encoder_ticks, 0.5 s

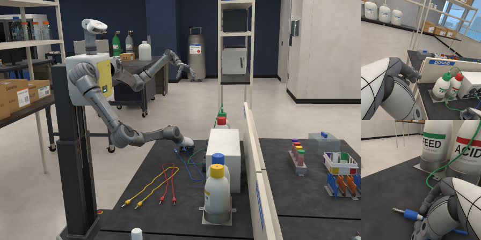R joints 34 18 -66 84 24 -36 64, 576 101 3, -18 47 -86, 93 36 0, 7, tips 17 34 121, 19 68 123, 7 47 80, -11 44 71. L joints 10 59 35 94 101 -90 22, 524 552 407, 0 -77 -64, -100 0 0, 104, tips 9 10 133, 25 -112 135, 7 -113 135, -11 -113 131. Torso joints 826. Base. Camera 842 -1920 772, -14 95 -27, 99 14 -3
2433,2258,1292,3000,2321,1644,2771,7,17,34,121,19,68,123,7,47,80,-11,44,71,2156,2725,2445,3120,3201,1021,2299,104,9,10,133,25,-112,135,7,-113,135,-11,-113,131,826,0,0,2048

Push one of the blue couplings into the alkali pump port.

2434,2257,1291,2995,2323,1646,2770,0,17,40,122,19,60,124,6,47,79,-11,44,71,2157,2725,2444,3119,3200,1021,2299,104,9,10,133,25,-112,135,7,-113,135,-11,-113,131,826,0,0,2048
